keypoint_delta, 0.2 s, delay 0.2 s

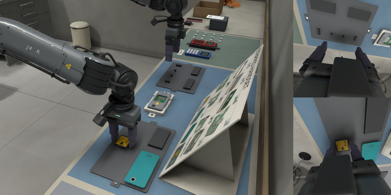R -61 513 536, 0 100 0, 92 0 -39, 48. L 120 428 980, 0 100 0, -39 0 -92, 94. Base. Camera 540, 1 56 83, 100 -2 0

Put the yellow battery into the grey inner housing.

R501495501510500496489500505 L500500500 B500500500
